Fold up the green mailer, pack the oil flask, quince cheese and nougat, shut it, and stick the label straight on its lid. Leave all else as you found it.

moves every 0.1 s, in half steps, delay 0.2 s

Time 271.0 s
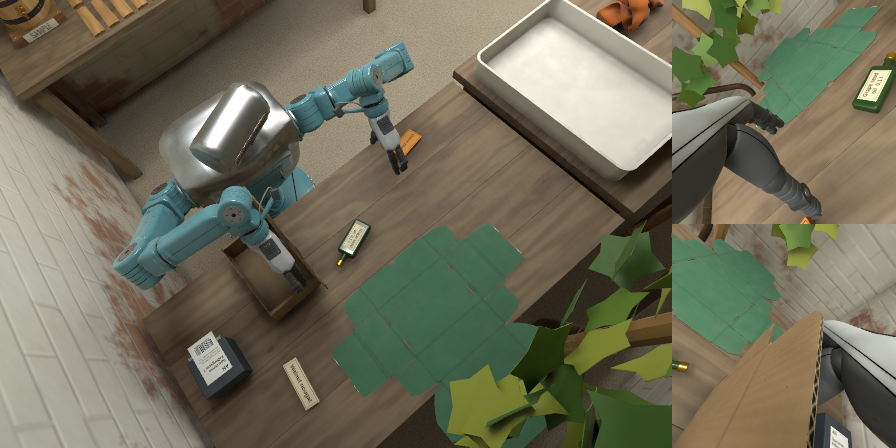C568 R447733315500600500558500419096t515488623i521606624m504606625e367709311 L508745395500600500442500582096t515512623i521394624m504394625e518739470

hold
R500496500 L500496500
R499486503e503494501 L499486503e501492497
R497472505e501484504 L497474503e501482496
R497462505497500499500e499474509 L497464503497500499500e497472499
R499454503e498468513 L499456503e497464497
R500448500e501462516 L500446500e499460490
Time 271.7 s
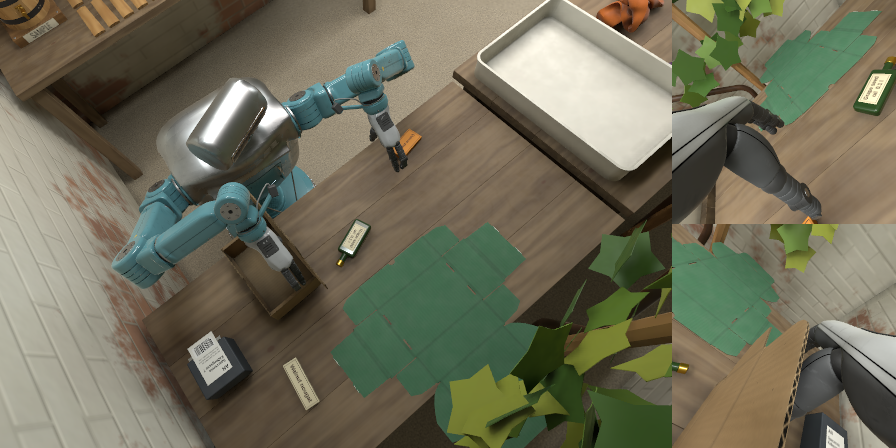C568 R446729315500600499558499419096t515488623i521606624m504606625e368708312 L508741396500600500442500582096t515512623i521394624m504394625e518737469

R498448501e499460517 L498446501e497458490
R498458501e496464514 L499458503e495462497
R500462500e496464514 L500464500e494464502
R502460499e497462516 L502460499e494462500
R500460500e496464514 L500460500e495464497
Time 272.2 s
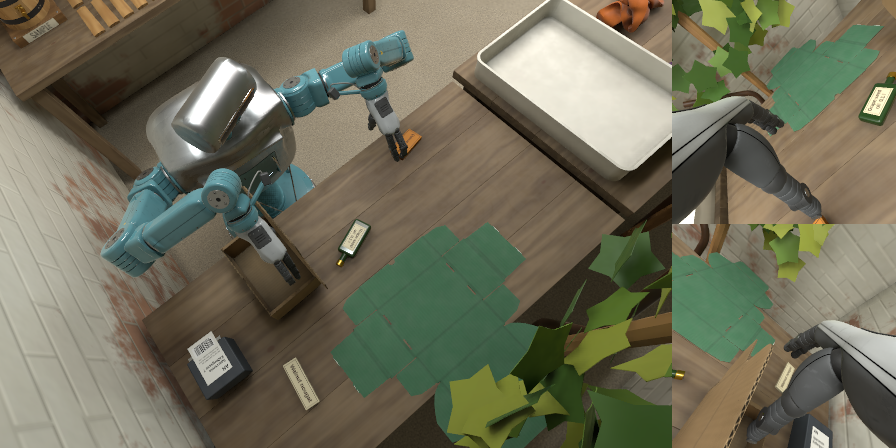C568 R446716316500600499558499419096t515488623i521606624m504606625e367698316 L508728396500600499442501582096t515512623i521394624m504394625e517727468

R500460500e496464514 L500460500e495464497
R500462500e496464514 L500462500e494462500
R500464500e496464514 L500464500e494464500
R500462500e498464513 L499462498e495464497
R500460500e496460514 L500460500e494462500
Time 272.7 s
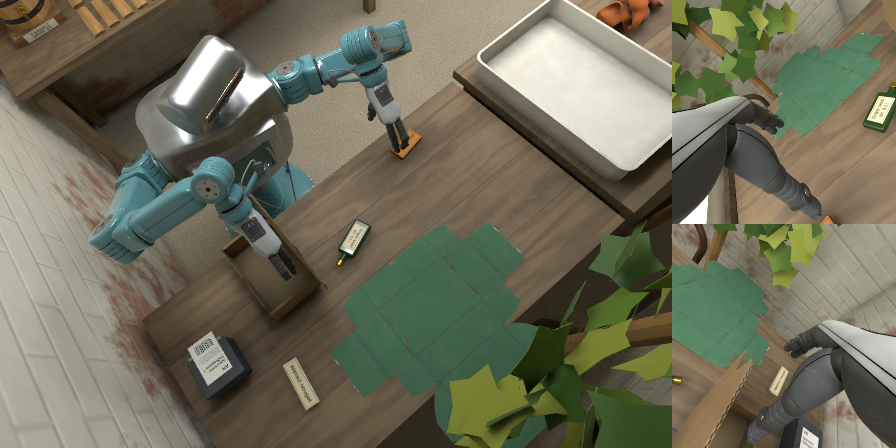C568 R446705316500600499558499419096t515488623i521606624m504606625e366688320 L508718396500600499442501582096t515512623i521394624m504394625e515717468

R502456499e497458516 L502456499e493458498
R501456497e497458518 L502456499e492460496
R501466497e498464513 L501464497e495466497
R501466497e498466513 L499466498e494468496
R502466499e500466513 L499466498e496470495
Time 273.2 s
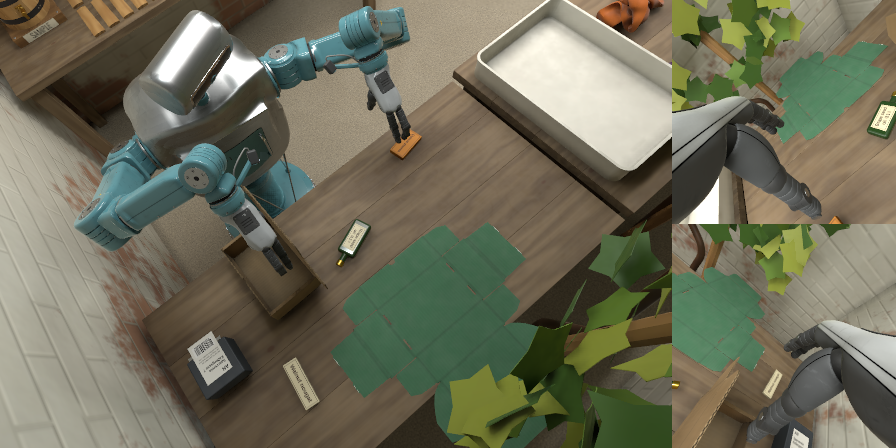C568 R446694316500600499558499419096t515488623i521606624m504606625e366677324 L508706396500600499442501582096t515512623i521394624m504394625e514707468

R502468499e499468511 L502468499502500499500e496472493
R501474497502500499500e499468509 L503474497e495472497
R501484496e497478505 L501484497e496484499
R501496496501500502500 L501496497501500502500e499496496
Le501502496
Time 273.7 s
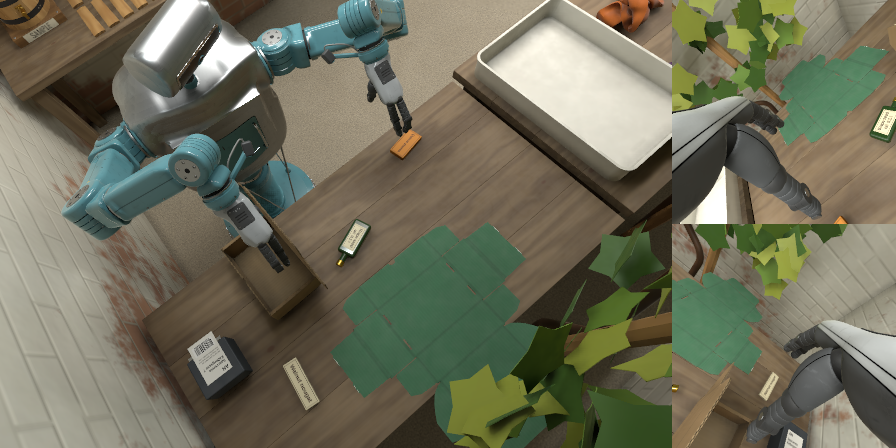C568 R447686315501600500558499419096t515488623i521606624m504606625e366668327 L508698396500600500442500582096t515512623i521394624m504394625e513699466

L500500500500500500500
L499496503
R499496503
hold
B500504499
